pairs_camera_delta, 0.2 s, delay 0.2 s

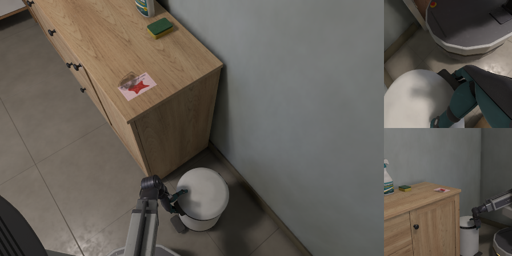R -49 354 1312, 74 4 67, -30 91 28, 93, tips 15 -10 122, 21 105 118, 4 105 123, -13 105 119, -28 102 98. Camera 1726, 2 -48 -87

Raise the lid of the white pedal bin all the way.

position x=+15 y=-41 z=-51 rotation rx=-1.0 ry=-0.3 rz=-0.7 thumb thumb_x=+0 thumb_y=+0 thumb_z=+0 index index_x=+0 index_y=-2 index_z=+1 middle middle_x=+0 middle_y=+0 middle_z=+0 ring ring_x=+0 ring_y=+0 ring_z=+0 little little_x=+0 little_y=+0 little_z=+0
